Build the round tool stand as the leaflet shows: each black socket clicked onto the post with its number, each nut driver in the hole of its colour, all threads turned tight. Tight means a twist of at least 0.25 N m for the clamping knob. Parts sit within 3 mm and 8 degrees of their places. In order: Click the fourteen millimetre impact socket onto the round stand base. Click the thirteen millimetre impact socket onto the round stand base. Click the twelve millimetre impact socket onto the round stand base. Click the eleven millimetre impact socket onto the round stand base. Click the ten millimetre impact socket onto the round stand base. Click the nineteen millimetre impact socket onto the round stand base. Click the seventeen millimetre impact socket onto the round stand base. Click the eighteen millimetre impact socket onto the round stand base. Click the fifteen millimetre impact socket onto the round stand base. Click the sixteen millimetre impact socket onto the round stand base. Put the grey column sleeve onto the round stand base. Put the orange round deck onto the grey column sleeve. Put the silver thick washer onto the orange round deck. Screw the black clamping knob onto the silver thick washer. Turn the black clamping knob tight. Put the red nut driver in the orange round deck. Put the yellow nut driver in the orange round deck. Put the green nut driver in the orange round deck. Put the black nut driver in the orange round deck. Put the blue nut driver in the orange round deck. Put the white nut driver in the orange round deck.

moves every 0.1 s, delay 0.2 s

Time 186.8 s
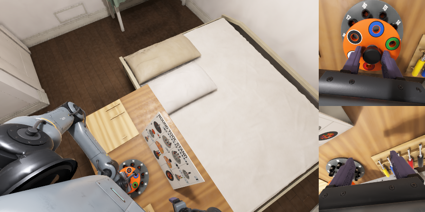C569 R519713191476597493527500404080e601612169 L455721223500600500564500423047e403635290

L500500499500446500500
L500500500501446500500
L501500501501446500500
L500500500501446500500
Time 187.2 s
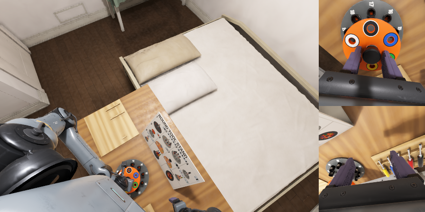C569 R519713191476597493527500404080e601612169 L455721222500600500600500496047e396635282

L500500499500446500500e486502474
L501500500500446499500
L500501500501445500500
L500501501501445500500
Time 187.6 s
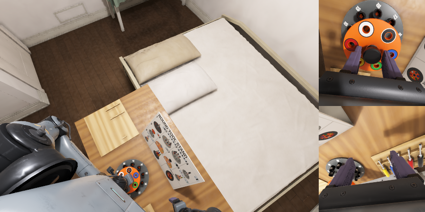C569 R519713191476597493527500404080e601613169 L455721222500600499570501571047e389635271

L501500500500446500500
L500500500500446500500
L500501500501459500460
L499500500501481500460
